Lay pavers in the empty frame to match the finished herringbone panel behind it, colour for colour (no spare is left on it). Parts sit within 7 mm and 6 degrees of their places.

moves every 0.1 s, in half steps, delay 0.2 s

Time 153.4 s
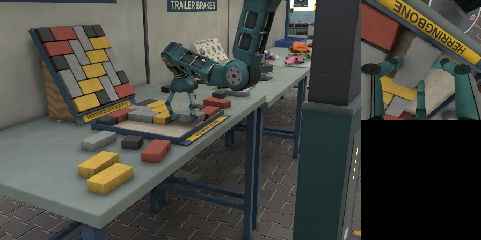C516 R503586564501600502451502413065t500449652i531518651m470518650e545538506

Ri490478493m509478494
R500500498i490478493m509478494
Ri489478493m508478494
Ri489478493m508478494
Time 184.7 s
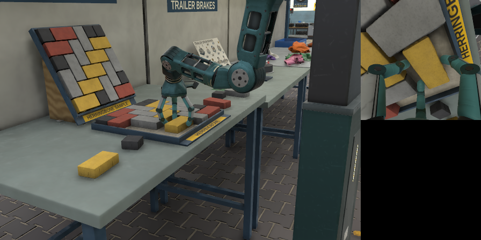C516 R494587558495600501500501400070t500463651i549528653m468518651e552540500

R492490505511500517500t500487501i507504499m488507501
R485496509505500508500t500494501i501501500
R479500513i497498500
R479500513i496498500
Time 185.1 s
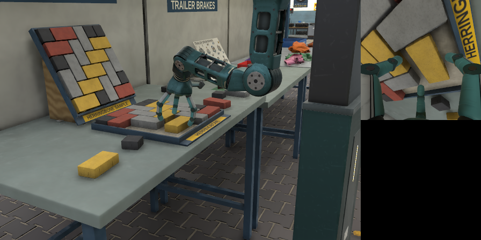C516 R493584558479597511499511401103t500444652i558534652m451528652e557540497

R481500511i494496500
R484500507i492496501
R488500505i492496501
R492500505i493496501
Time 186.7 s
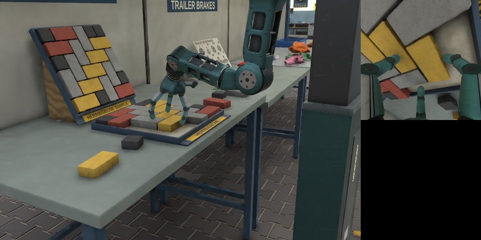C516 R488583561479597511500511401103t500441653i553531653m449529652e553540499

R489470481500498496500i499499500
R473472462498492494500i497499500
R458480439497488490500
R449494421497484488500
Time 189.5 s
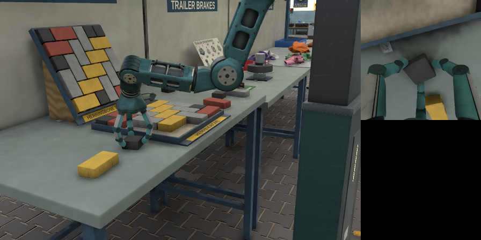C516 R461590517500600500529500404062t500460654i529517653m462522653e532536496

Rt500529489i472484483m539477481
Ri473485484
Ri474486486
Ri475486487m537478482
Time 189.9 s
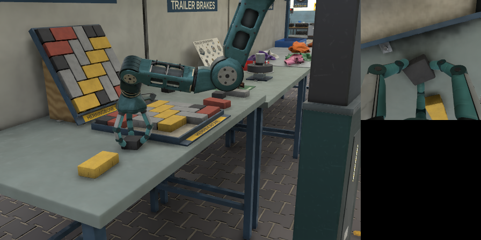C516 R461590517500600500529500404056t500461652i526515651m465520652e532536496

R500498500i475487487
R500490500i475487487m537478482
R500484500i475487487m537478482
R500480500i475487487m537478482
R502480502i474487487m537478482
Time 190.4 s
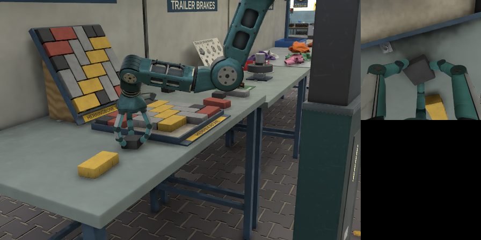C516 R461589517500600500529500404056t500461652i526515651m465520652e532536496

R515466511500502500500i474487487m537478482
R534454526500506500500i474488487m537478482
R559458544500510500500i474488487m537477482
R578470559500514500500i474488487m537477482
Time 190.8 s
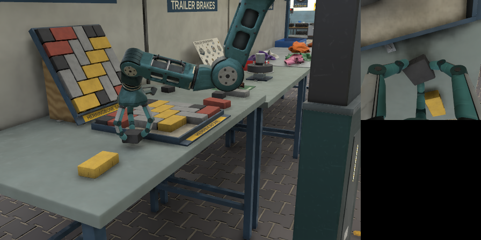C516 R464582519500600500527500404056t500461652i526515651m465520652e534536497

R591476568500516500500i474488487m537477482
R591476568500516500500i474488487m536477482
R591482568502518498500i474489487m536477481
R591488568502518498500i474489487m536477481
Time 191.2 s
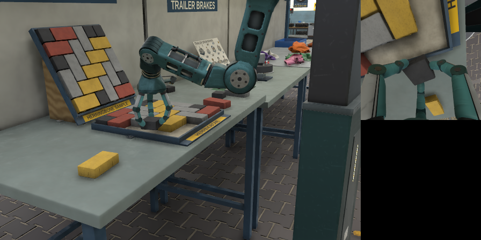C516 R481577532499600499517500401056t500461652i526515651m465520652e545539499

R593494570502518498500i474489487m536477481
R589500566500516500500i474489487m536477481
R572510553500512500500i474489487m536477481
R549518537502508500500i474489487m536477481
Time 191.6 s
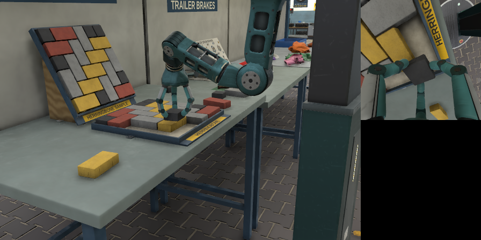C516 R500576546500600500505500400056t500461652i526515651m465520652e555540498

R523514519502504498500i474490488m536477482
Ri474490488m536476481
Ri475490488m536476481
Ri475490488m536476481
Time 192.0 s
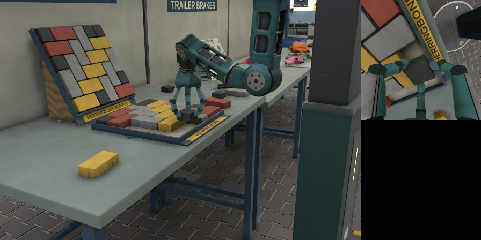C516 R506578551500600500501500400056t500461652i526515651m465520652e557540496

R500502500i475490488m536476481
R502518502498498504500i475490488m536476481
R502536502498494506500i475490488m536476481
R502540502i475491489m536476482
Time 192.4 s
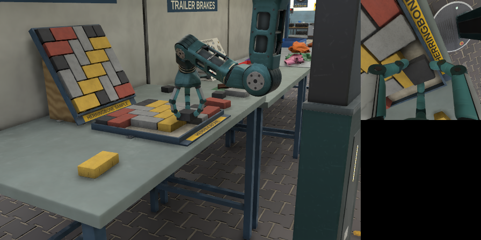C516 R506580551499600500502500400056t500461652i526515651m465520652e558540496

R500534500500498502500i475491489m536476482
R500522500i475491489m536476481
R500514500i475491489m536476481
Ri475491489m536476481
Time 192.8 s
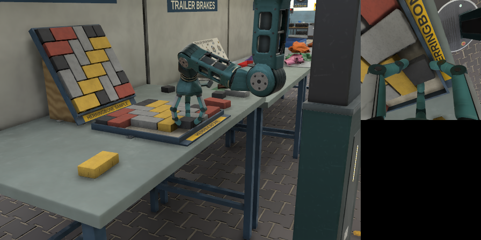C516 R506587551497600499504499400056t500461652i526515651m465520652e560540494

Ri476491489m536476481
Ri476492489m536476481
Ri476492489m536476481
R500500500t499521493i482493493m528481488
R500502500t500507498i493498498m510493497
Rt500499500i501500500m499500500
Rt500499500
R502502498504500498500t500499500i502501500m499501500
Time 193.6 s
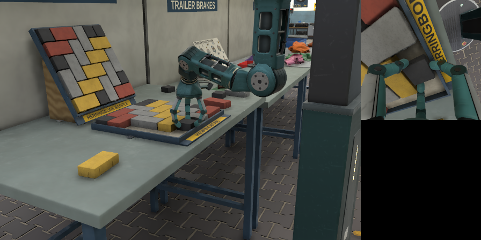C516 R506588551497600499504499400058t500460652i526515651m464521652e560540494

R508496493514500493500t500498500i503502501m499501500
R513490489523500486500t500495500i508505501m496502500
R519488487527500484500t500489500i517510501m490506500
R521488491525500486500i516509501m490506500
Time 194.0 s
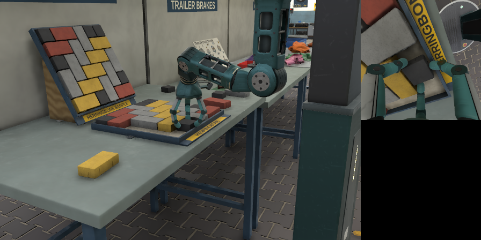C516 R507587551501600505504505400063t500458652i528516651m461522652e562540493

R522492505515500491500t500494500m494503500
R519496517m500500499
R518500525m502499500
R516502525i501501500m503498500
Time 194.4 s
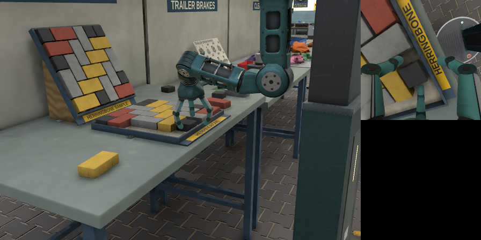C516 R512585550509598520505519402088t500448652i544525652m452528652e566540492

R514500523
R511500519502500500500m503498500
R507500514
hold
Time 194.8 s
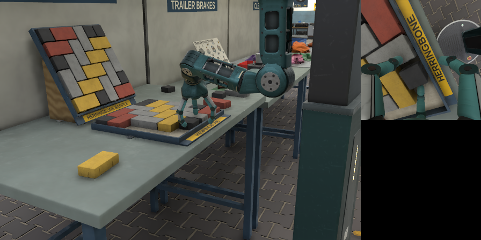C516 R515585555509598519505519402089t500448652i545526652m453527652e565540491

Rm503498500
R500500502
hold
hold
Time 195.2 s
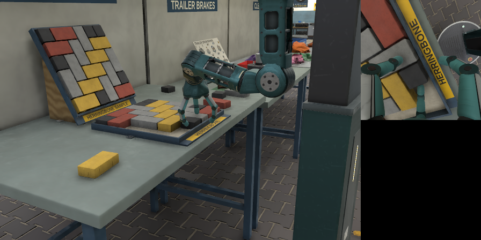C516 R515585556509598520505520402088t500448652i545526652m454526652e565540491

hold
hold
R498494496
R498488494m502499501
R498480494
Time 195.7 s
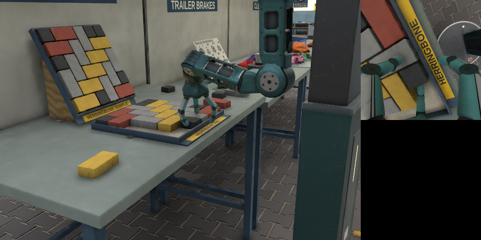C516 R515585557509598520505520402088t500448652i545526652m455526652e565540491

R500472500498502500500m499501500
R507466514498508502500
R518464531496516504500
R529470548495524508500
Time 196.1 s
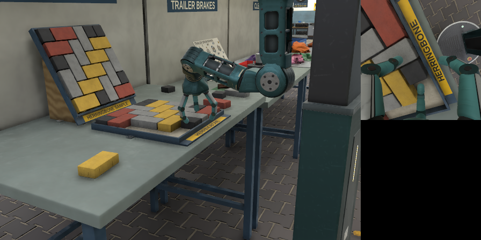C516 R515581556509598520504519402087t500448652i545526652m456525653e564540492

R534476562493530511500
R538482566491532509500
R538486566491534509500
R538490566490534507500
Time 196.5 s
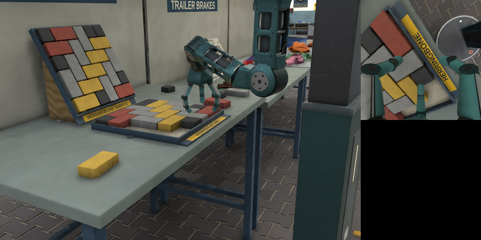C516 R521575566506599514485515402087t500448652i545526652m455526653e558540497

R538490566490534507500
R538492566490532507500
R536498562492532507500
R531508550492526505500
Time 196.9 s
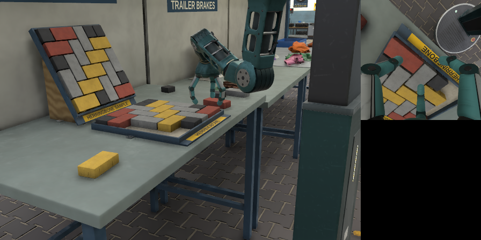C516 R529573579502600505462506408087t500448652i545526652m455526653e552539508

R522516537494518502500
R511512519498510500500
hold
hold
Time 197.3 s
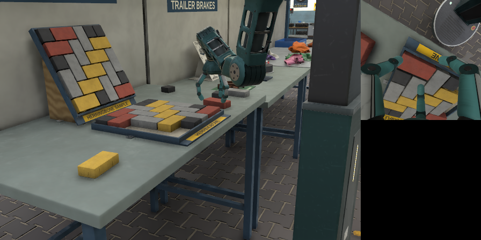C516 R534575589500600499447499415087t500448652i545526652m455526653e550537516

hold
B500500499
B500500495
B501500486
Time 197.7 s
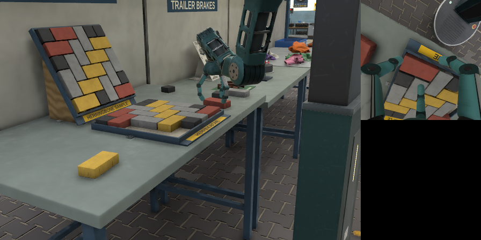C516 R535575589500600500446500416087t500448652i545526652m455526653e550537516

B502500474
B503500463
B503500452
R500506506 B504500442
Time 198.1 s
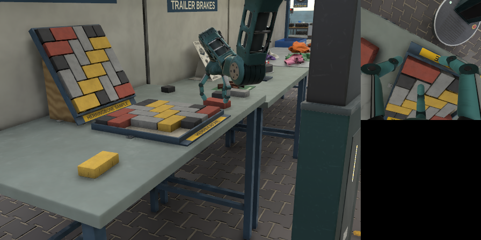C516 R539575591500600500443500418087t500448652i545526652m455526653e551537518

B505500435
R497514520 B506500429
B506500423
B506500419
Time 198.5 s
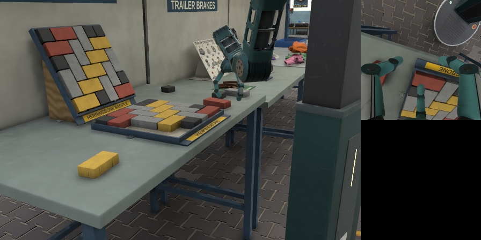C516 R557574594500600501430500429087t500448652i545526652m455526653e556536525

B506500416
B506500414
B506500413
B507500415
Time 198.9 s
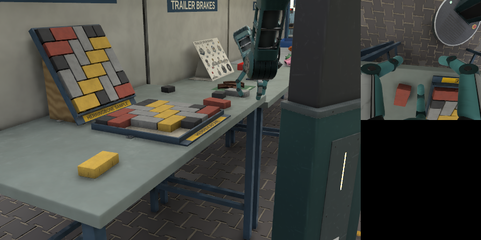C516 R580574599500600500416500446087t500448652i545526652m455526653e564536531

B507500417
B506500420
B505500424
B505500432
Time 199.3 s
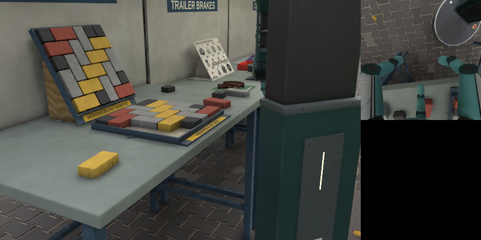C516 R605576600500600499405500468087t500448652i545526652m455526653e574537531

B505500440
B505500448
R497504510 B504500457
B503500468
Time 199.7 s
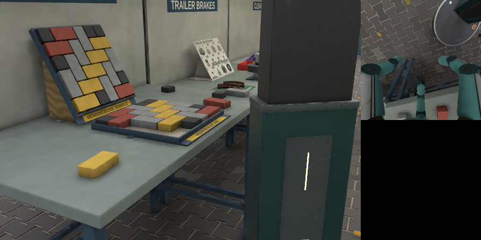C516 R625575590500600501401500486087t500448652i545526652m455526653e581537531

B502501479
R500498494 B501501490
R496500502 B503501501
B511501515
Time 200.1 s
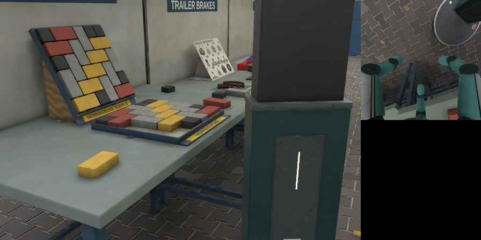C516 R634575586500600500400500495087t500448652i545526652m455526653e583537531

B522501529
B532502539
R498502506 B541502547
B548503557
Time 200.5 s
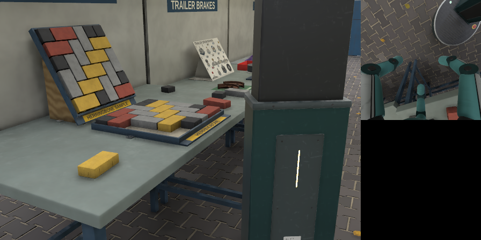C516 R627575595500600501401500489087t500448652i545526652m455526653e580537540

B554503566
B559504573
R496500502 B562504576
B562504579
